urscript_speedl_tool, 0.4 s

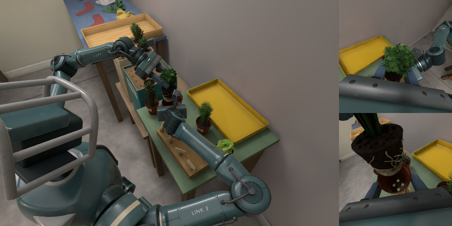R -27 612 576, -9 50 86, 100 1 10, 67. L -25 477 581, 77 54 -34, -40 0 -91, 40. Base. Camera 770, -4 75 66, 100 5 0

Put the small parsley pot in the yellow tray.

speedl(in_tool([0.027, 0.000, -0.016, 0.00, 0.00, 0.00]), a=5) # right
rq_move(113) # right
speedl(in_tool([-0.022, -0.158, -0.090, 0.19, 0.01, -0.13]), a=5) # left
rq_move(168) # left
set_base([0.000, 0.000, 0.000])
